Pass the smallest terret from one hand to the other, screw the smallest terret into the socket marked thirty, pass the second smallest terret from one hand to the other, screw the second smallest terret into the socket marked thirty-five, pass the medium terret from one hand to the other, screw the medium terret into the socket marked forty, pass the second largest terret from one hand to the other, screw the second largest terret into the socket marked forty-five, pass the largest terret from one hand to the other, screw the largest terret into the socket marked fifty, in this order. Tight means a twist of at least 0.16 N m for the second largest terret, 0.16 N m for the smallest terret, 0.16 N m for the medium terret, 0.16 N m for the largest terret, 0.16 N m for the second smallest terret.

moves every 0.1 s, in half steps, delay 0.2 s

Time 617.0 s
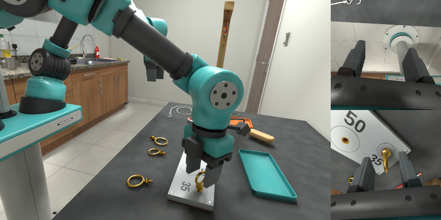C519 R526568333500600500567500426043 L493536445506600497461500408065

R500500500500396500500
R500500500500398500500
R500500500500394500500
R500500500501396498500
R500500500501396498500
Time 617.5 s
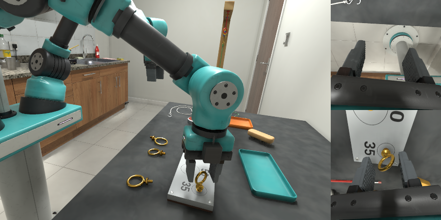C519 R526568333500600500599500516043 L493536445506600497461500408065

R500500500500396500500
R500500500500396500500
R500500500501396498460
R500500500501420498460
R500502500500458500460
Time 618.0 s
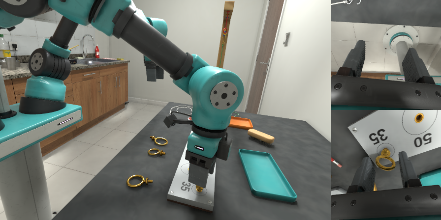C519 R526568333500600500540500592043 L493536445506600497461500408065

R500502500500486500467
hold
hold
hold
hold
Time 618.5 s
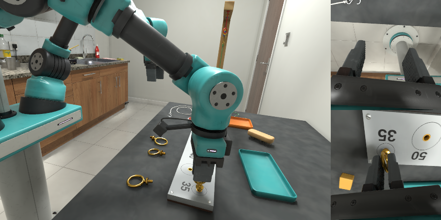C519 R526568333500600500502500600007 L493536445506600497461500408065

hold
R500500500500544500500
R500500500500588500500
R500500500499604502500
R500500500499604502500
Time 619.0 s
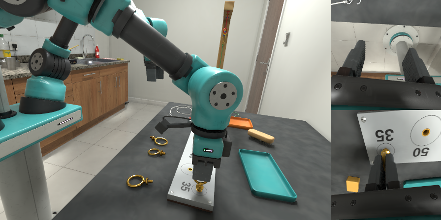C519 R526568333501600500526500597005 L493536445506600497461500408065

R500500500500604500500
R500500500500604500500
R500500500501604503500
R500500500502604501500
R500500500500604500500
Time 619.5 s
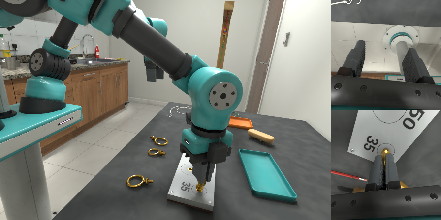C519 R526568333501600500595500531005 L493536445506600497461500408065

R500500500502604501500
R500500500502604501500
R500500500500604500500
R500500500500604500500
R500500500502604501500
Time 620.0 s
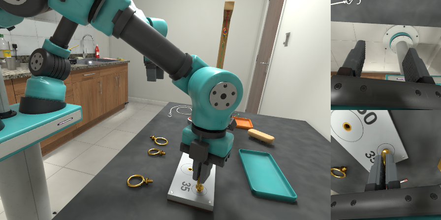C519 R526568333501600500578499437005 L493536445506600497461500408065

R500500500502604501500
R500500500500602500500
R500500500500604500500
R500500500502604501500
R500500500502604501500
